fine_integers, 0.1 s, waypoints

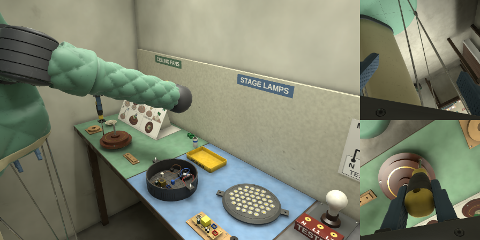R 570 103 208, -1 1 -100, 63 78 0, 31. L 244 278 -8, -16 -65 -74, 51 -70 50, 110. Base. Camera -295 -895 679, 79 46 -41, 50 -87 -2
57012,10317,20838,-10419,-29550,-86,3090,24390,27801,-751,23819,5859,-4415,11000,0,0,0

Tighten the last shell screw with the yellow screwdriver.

57017,10336,22059,-3169,-31168,-34,2176,24354,27872,-743,23813,5857,-4414,11000,24,41,-1
